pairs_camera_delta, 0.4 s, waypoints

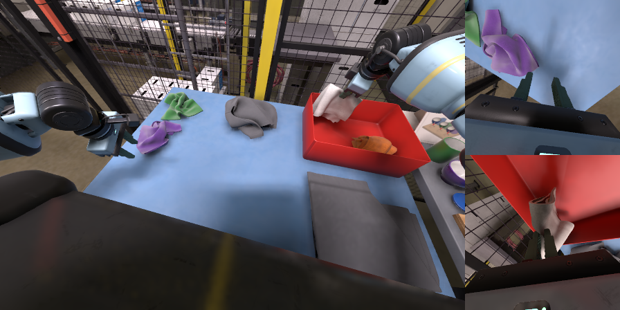R 409 -225 564, 11 14 98, -55 83 -6, 9. L -326 -21 499, 1 35 94, 2 94 -35, 39. Base. Head 14 54. Camera 501, 0 -58 -81

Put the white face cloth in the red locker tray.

R: position x=+0 y=+2 z=-14 rotation rx=+0.5 ry=+2.1 rz=+15.8 grip=-3 | L: position x=+0 y=+0 z=+0 grip=-1 | base forward=+0 left=+0 turn_left=+0.0
